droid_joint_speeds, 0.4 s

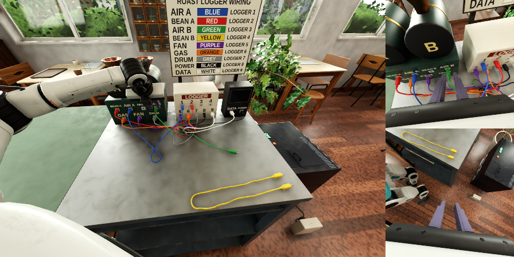R joints 129 96 -101 121 -72 103 -20, 328 -393 1022, 17 20 -97, 76 -65 0, 29. L joints 86 64 -80 103 -125 81 67, 589 415 971, 55 28 -79, 47 -88 1, 23. Torso joints 322. Base. Head 23 40. Camera 148 33 1301, 70 30 -64, 39 -92 0

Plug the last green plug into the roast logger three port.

[0.00, 0.01, 0.00, 0.01, -0.01, -0.01, 0.00, 0.77, 0.06, 0.19, -0.01, 0.38, 0.24, -0.24, -0.43, 0.80, 0.003, 0.000, 0.000, 0.000, 0.00, 0.00]
